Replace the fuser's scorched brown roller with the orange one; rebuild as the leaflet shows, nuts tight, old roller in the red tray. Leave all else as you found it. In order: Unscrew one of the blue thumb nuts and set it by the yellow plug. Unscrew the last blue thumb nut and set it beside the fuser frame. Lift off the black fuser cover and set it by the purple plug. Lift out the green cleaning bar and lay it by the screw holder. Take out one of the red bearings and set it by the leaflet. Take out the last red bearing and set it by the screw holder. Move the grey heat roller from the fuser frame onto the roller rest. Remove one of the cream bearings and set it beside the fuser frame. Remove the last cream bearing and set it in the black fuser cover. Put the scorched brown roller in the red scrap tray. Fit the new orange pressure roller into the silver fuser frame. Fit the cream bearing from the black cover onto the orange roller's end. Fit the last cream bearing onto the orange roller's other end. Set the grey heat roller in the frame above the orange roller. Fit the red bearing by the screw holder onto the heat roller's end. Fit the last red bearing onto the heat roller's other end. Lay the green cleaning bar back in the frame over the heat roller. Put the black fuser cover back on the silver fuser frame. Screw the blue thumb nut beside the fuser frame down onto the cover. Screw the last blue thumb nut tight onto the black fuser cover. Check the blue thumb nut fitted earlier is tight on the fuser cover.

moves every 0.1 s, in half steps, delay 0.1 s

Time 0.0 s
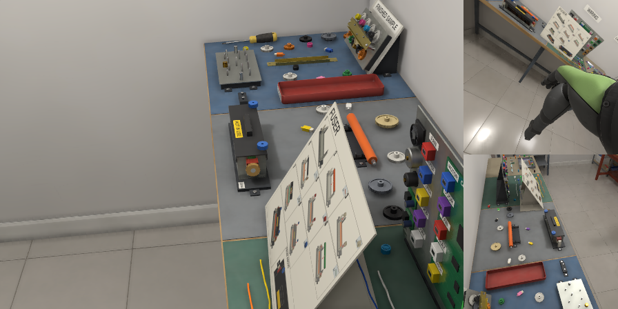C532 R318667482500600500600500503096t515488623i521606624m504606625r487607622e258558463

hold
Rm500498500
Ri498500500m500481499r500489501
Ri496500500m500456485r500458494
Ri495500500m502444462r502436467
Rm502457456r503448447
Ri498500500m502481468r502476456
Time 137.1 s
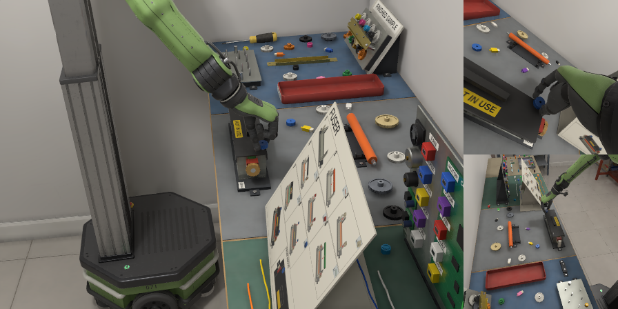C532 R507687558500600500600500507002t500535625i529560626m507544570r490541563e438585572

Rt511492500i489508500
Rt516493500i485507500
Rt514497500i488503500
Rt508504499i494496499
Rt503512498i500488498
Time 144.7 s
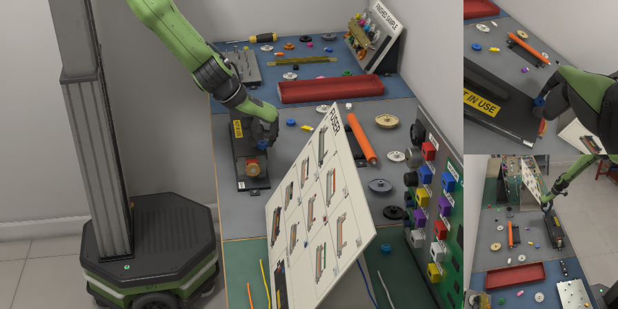C532 R507687558500600500600500508010t515530624i515566625m506544570r490540562e438585572

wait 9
Rt500502499i500498499m500500501r500500501
Rt500496500i500504500m500500502r500500502
Rt500495500i500505500m500500503r500500503
Rm500500503r500500503
Rt501498500i499502500m500501503r500500503
Rt502499500
Rt502501500i499499500m500501502r500500502
Rt501503500i500497500m500500502
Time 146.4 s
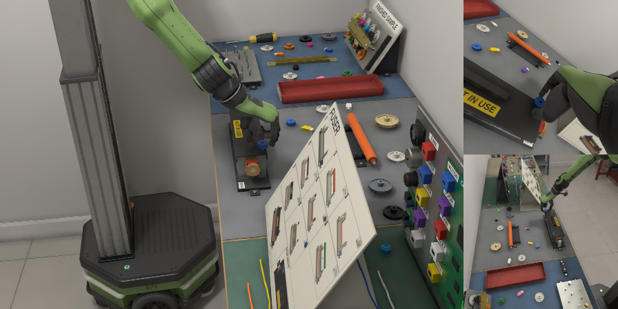C532 R507687558500600500600500508018t516525624i515571625m506545575r490540567e438585572

Rt500506500i500494500
Rt500508499i501492499r500500501
Rt499506499i501493499m500501501
Rt498505499
Rt496504499i502495499
Rt495505499i504495499r500500501
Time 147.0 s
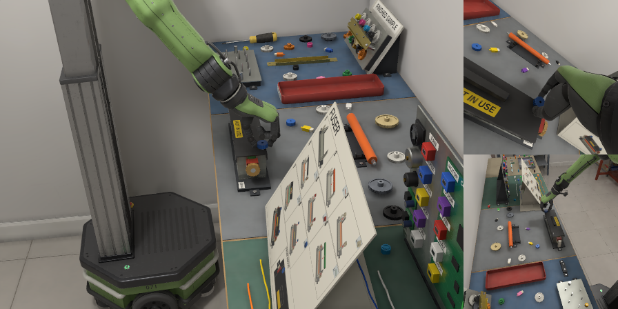C532 R507687558500600500600500508011t516530624i515567625m506545577r490540568e438585572

Rt493506499i506494499
Rt493507499i507493499m500500501
Rt493508499i506492499
Rt494509499i505492499
Rt496509499i503492499
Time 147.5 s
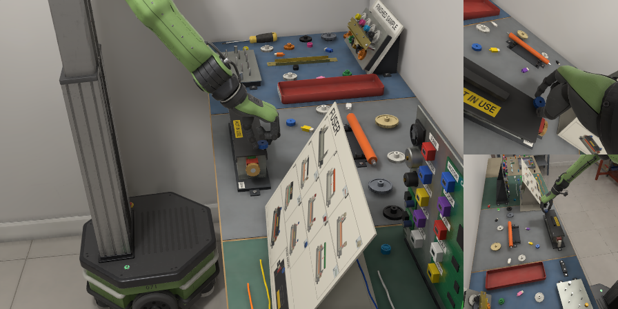C532 R507687558500600500600500507007t506532624i525563625m506545578r490540569e438585572

Rt495504500i503498500
Rt495501500i504501500
Rt495499500i504503500
Rt500496500i501505500
Rt507492500i493508500
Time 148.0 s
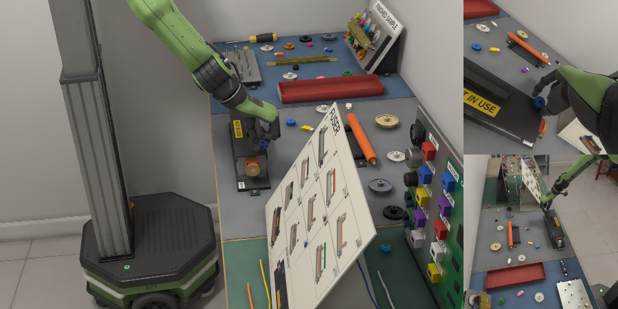C532 R507687558500600500600500508004t498534624i532562625m506545578r490540569e438585572

Rt514491500i486508500
Rt516493500i484506500
Rt512498500i490501500
Rt506503499i496496499
Rt502507499i500493499
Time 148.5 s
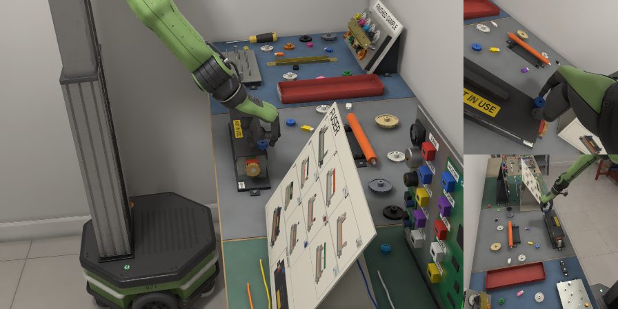C532 R507687558500600500600500508017t516526624i515570626m506545578r490540569e438585572

Rt500508499i500492499
Rt499506499
Rt497505499i501495499
Rt496505499i503495499
Rt495505499i505495499
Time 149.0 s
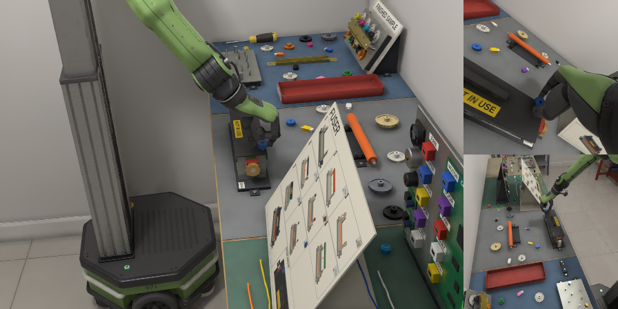C532 R507687558500600500600500508011t515530624i515566625m506545578r490540569e438585572

Rt495506499i506494499
Rt495507499i506494499
Rt496507499i505493499
Rt496508499
Ri501494499
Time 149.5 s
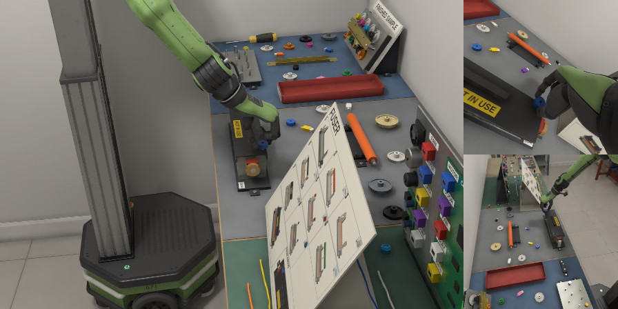C532 R507687558500600500600500508007t506532624i525563625m506545578r490540569e438585572

Rt497500500i503501500
Rt496498500i504504500
Rt498496500i502505500
Rt503494500i497506500
Rt510494500i490506500
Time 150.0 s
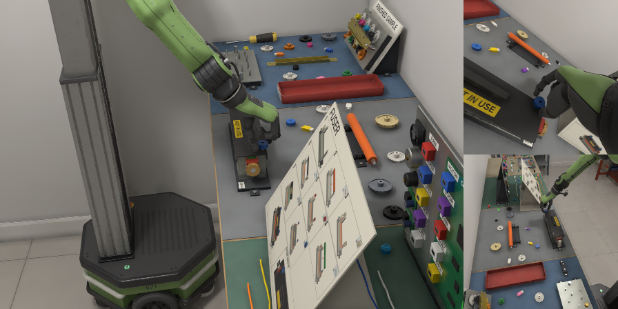C532 R507687558500600500600500507010t501531624i529566625m506545578r490540569e438585572

Rt514495500i487504500
Rt512498500i490501500
Rt507502500i495497500
Rt503506499i499494499
Rt500508499i500492499
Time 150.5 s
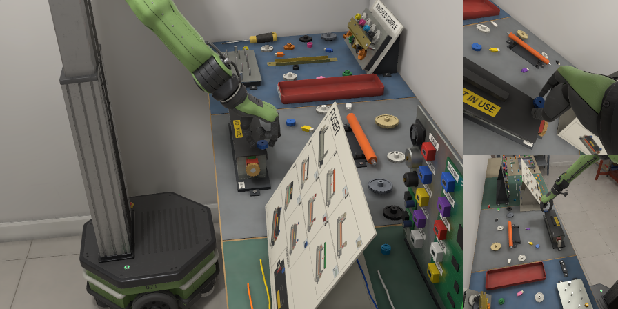C532 R507687558500600500600500508015t517527624i515569625m506545578r490540569e438585572

Rt499506499
hold
Rt499504499
Rt498504499i501495499
Ri502495499
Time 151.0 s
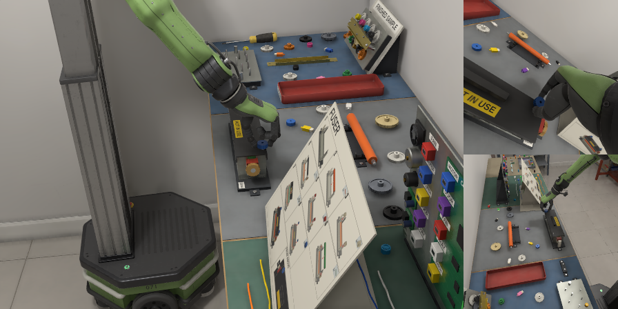C532 R507687558500600500600500508011t516530624i515566625m506545578r490540569e438585572

Rt498504499
Rt498505499i503495499
Rt498505499
hold
Rt499499500i501501500
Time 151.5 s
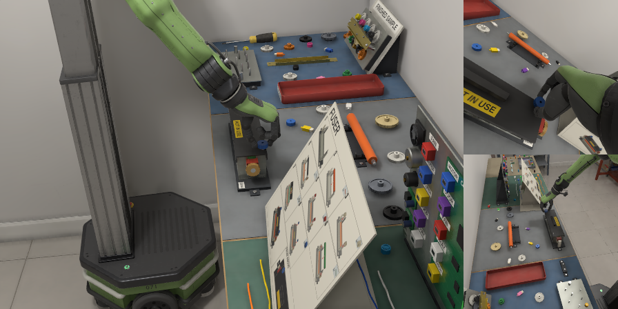C532 R507687558500600500600500508010t512530624i518566625m506545578r490540569e438585572

Rt499496500i501504500
Rt499495500i500505500
Rt501496500i499504500
Rt503498500i497502500
Rt505499500i496501500
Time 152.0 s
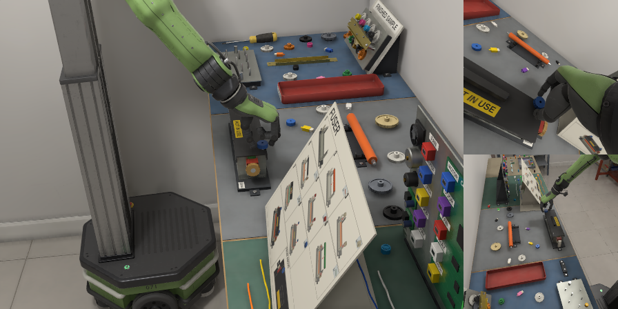C532 R507687558500600500600500507018t512525624i518571625m506545578r490540569e438585572

hold
Rt503502500i499498500
Rt501506500i500494500
Rt500508499i500492499
Rt499507499i501492499
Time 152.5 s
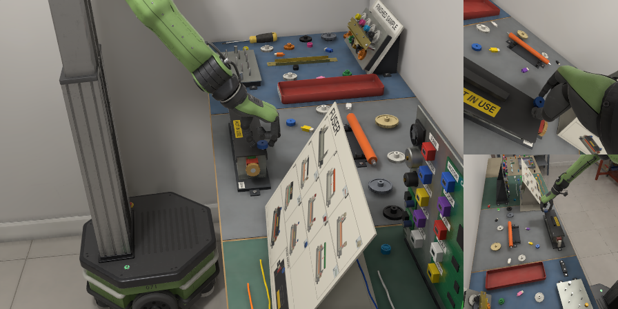C532 R507687558500600500600500508013t517528624i515568625m506545578r490540569e438585572

hold
hold
Rt499504499i500496499
hold
hold
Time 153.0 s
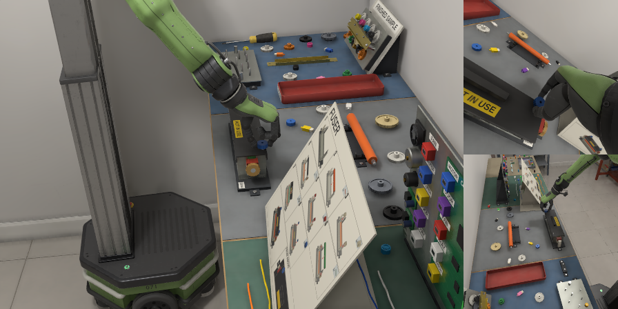C532 R507687558500600500600500508011t516530624i515566625m506545578r490540569e438585572

Rt499504499i501496499
hold
hold
Rt500504499
Rt500501500i500499500
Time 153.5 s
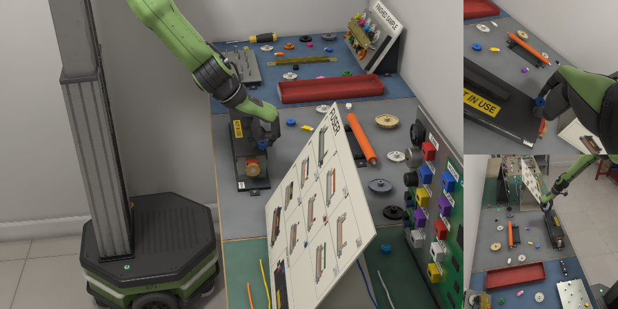C532 R507687558500600500600500508011t515530624i516566625m506545578r490540569e438585572

Rt500497500i500503500
Rt500495500i500505500
hold
hold
hold
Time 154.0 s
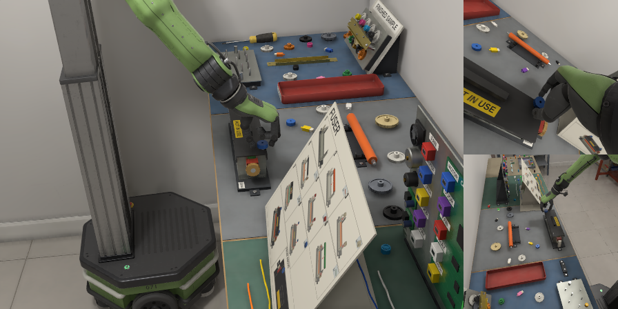C532 R507687558500600500600500507018t515525624i516571625m506545578r490540569e438585572

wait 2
Rt500499500i499499500m500499498r500500498
Rt500498501r500500497
Rt500500501m500498497
Rt500504500i500495500
Rt500505500m500499498
Rt500505500i500495500
Rt500504500i500495500
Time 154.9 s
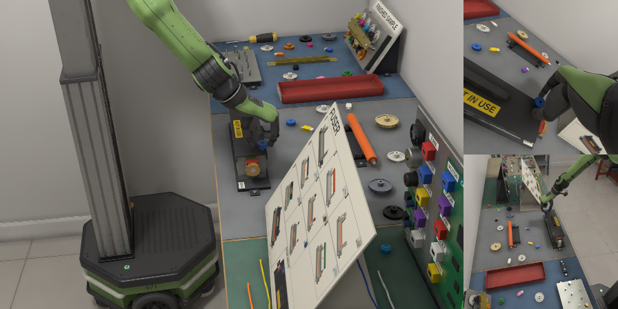C532 R507687558500600500600500508013t515527624i515567625m506543575r490540566e438585572

Rt500503499i500496499r500500499
Rt501508497i501491497m500500497r500500497
Rt501513496i502486496
Ri502487496m500500497r500500497
Ri502486496m500500497r500500497
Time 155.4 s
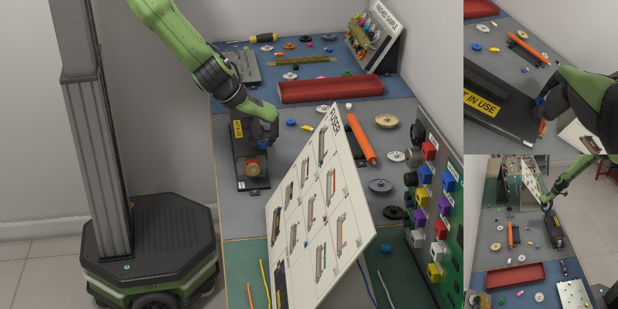C532 R507687558500600500600500508009t515530624i515565625m506543572r490540564e438585572

Rm500500497
Rm500500497r500500497
Rm500500497r500501497
hold
Ri502487496m500500497r500501497
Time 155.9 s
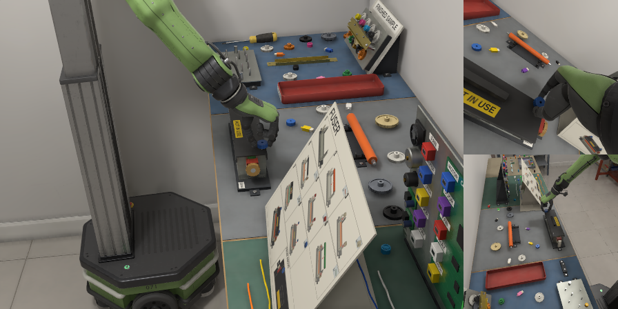C532 R507687558500600500600500508009t515530624i515565625m507544568r490541560e438585572

hold
R497500499m500500497r500501498
hold
hold
R497498499m500501499r500501499
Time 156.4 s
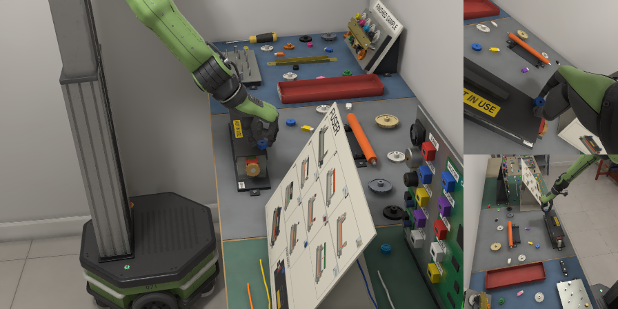C532 R507687558500600500600500508009t515530624i515565625m507544564r490542556e438585572

R497488499e498490501
R498478501e500478500
R498476501e500476500
hold
R500496500
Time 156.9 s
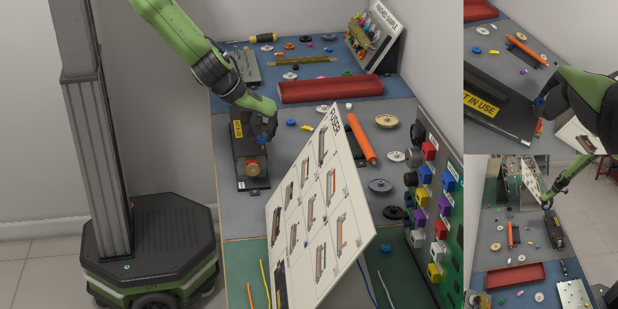C532 R507683558500600500600500507009t515530624i515565625m507544563r490543555e438581572

hold
hold
hold
R507480480502498499500
R517458456503498501500
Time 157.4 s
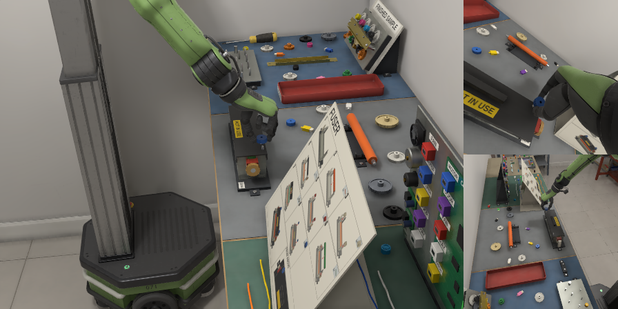C532 R507683557500600501600500508009t515530624i515565625m507544563r490543555e438581572

R524442439
R526436434
R522440440497500499500
R515452453496502497500
R509472475
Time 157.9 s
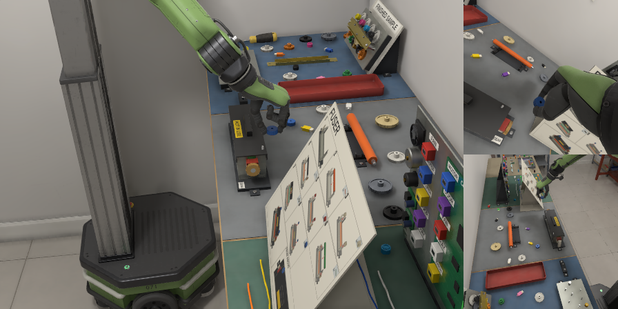C532 R513667541500600501600500508009t515530624i515565625m507544563r490543555e444576573

hold
R502500499
hold
hold
R500506500e503506501
R500518500e503518501
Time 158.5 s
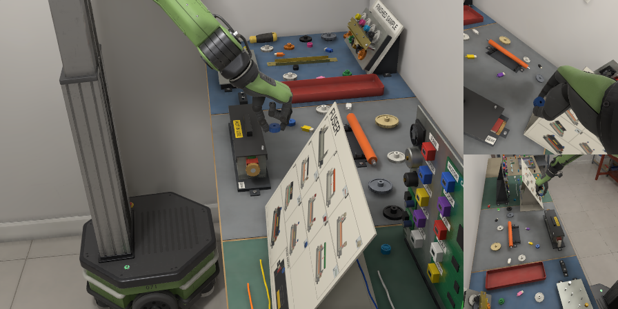C532 R514665539500600500600500508009t515530624i515565625m507544563r490543555e445575573

R500530500e503530501
R502540499e500538500
R502550499e500544500
R500554500e497546499
R500552500e497546499
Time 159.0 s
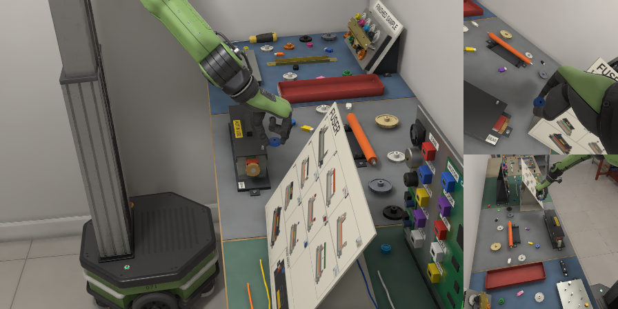C532 R513676539500600500600500507009t515530624i515565625m507544563r490543555e445584573

R502550499e500544500
R504546498e500544500
R503548496e500544500
R504546498e500542500
R502548499e500544500
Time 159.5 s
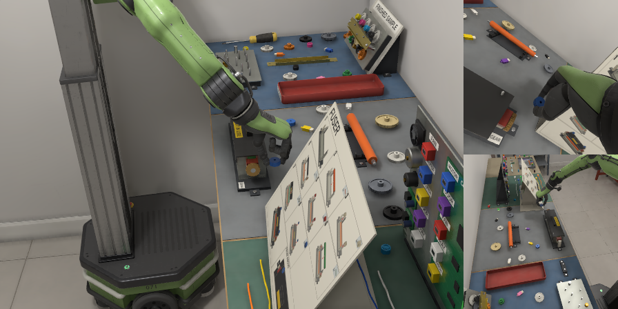C532 R513689539500600499600500507009t515530624i515565625m507544563r490543555e444597573

R502548499e500544500
R502546499e500544500
R504546498e503542501
R504546498e500544500
R502544499e503542501
